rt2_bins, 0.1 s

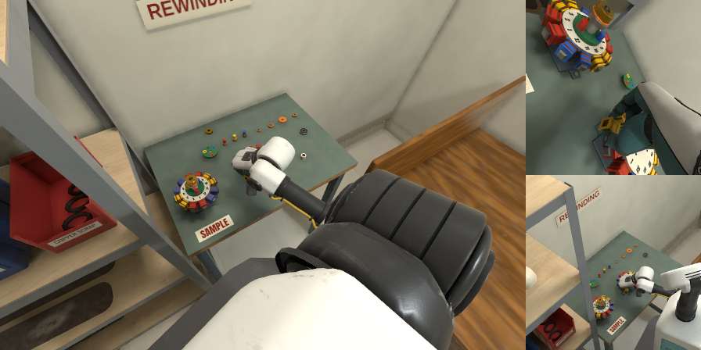R 389 -331 883, 7 -17 -98, 96 28 2, 9, tips 16 30 124, 16 64 125, 7 45 63, -10 42 56, -22 42 51. Base. Head -45 55. Camera 42 -55 1528, 40 -40 -82, -71 -71 0

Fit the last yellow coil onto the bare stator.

0 128 128 128 128 128 128 212 128 126 128 128 130 128 128 128 129 128 127 130 128 127 130 128 128 128 128 128
